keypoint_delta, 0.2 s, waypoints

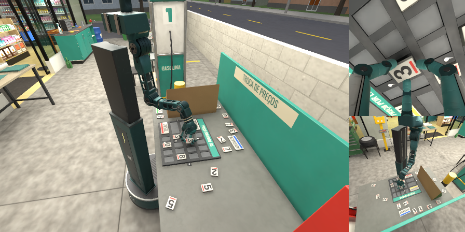R 80 785 772, 0 100 0, -62 0 79, 43, tips 0 -31 152, 25 15 152, -26 15 152. Base. Camera 819, -1 60 80, 100 2 0

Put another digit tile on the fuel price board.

R500504500491500511509500488t500506498i495497498m506494498 B500500500
